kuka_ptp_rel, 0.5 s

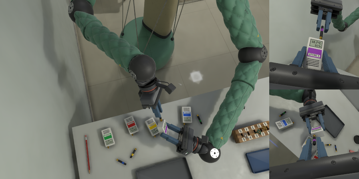R joints 60 -17 -65 79 45 -74 144, 670 536 211, 20 60 -78, 85 29 44, 16. L joints 7 57 -3 79 -22 82 -122, 696 599 147, 27 -95 19, -83 -32 -46, 44. Torso joints 648. Camera 845 560 923, -25 -21 -95, -65 76 0

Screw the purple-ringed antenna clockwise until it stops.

R: PTP_REL {A1 9.19, A2 3.07, A3 -9.82, A4 -0.08, A5 9.25, A6 7.64, A7 -49.70}
L: GRIP(34.2)
